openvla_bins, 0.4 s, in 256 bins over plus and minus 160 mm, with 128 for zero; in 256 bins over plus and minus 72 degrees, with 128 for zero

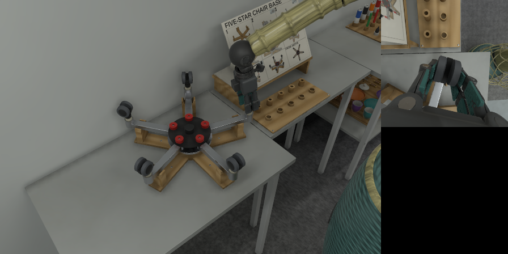R 216 -88 1323, 21 65 73, 33 66 -68, 41. Camera 1033, -4 -70 -71

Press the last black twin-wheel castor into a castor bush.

128 135 135 128 128 128 71
